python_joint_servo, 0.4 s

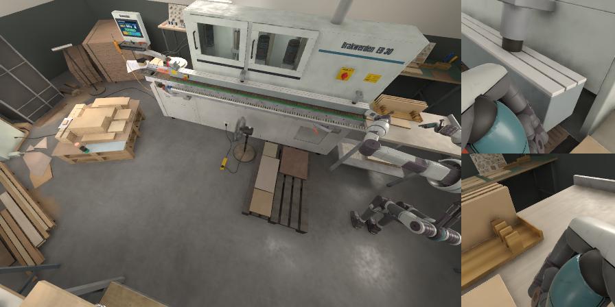R joints 110 32 -79 110 29 -89 137, 841 3 970, 49 45 -74, 66 -75 -2, 0, tips 30 55 100, 26 59 153, 9 55 93. L joints 91 75 -60 106 30 -59 121, 841 517 967, 66 -26 -71, -45 -89 -10, 0, tips 29 -54 100, 26 -60 154, 9 -55 93. Torso joints 353. Base. Camera -872 1563 2154, 52 16 -84, 32 -95 1
right.servo_j([1.919, 0.562, -1.374, 1.913, 0.510, -1.547, 2.385])
right.gripper.move(0.000)
right.move_thumb(0.030, 0.055, 0.100)
right.move_index(0.026, 0.059, 0.153)
right.move_middle(0.009, 0.055, 0.093)
left.servo_j([1.588, 1.304, -1.043, 1.857, 0.520, -1.029, 2.111])
left.gripper.move(0.000)
left.move_thumb(0.029, -0.054, 0.100)
left.move_index(0.026, -0.060, 0.154)
left.move_middle(0.009, -0.055, 0.093)
torso.move(0.353)
base.move(0.000, 0.000, 0.000)

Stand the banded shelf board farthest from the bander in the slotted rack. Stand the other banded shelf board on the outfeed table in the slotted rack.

right.servo_j([1.873, 0.526, -1.404, 1.851, 0.450, -1.505, 2.407])
right.move_thumb(0.030, 0.054, 0.100)
right.move_index(0.026, 0.059, 0.154)
left.servo_j([1.544, 1.236, -1.054, 1.802, 0.436, -1.013, 2.159])
left.move_thumb(0.029, -0.055, 0.100)
left.move_index(0.026, -0.059, 0.154)
torso.move(0.354)
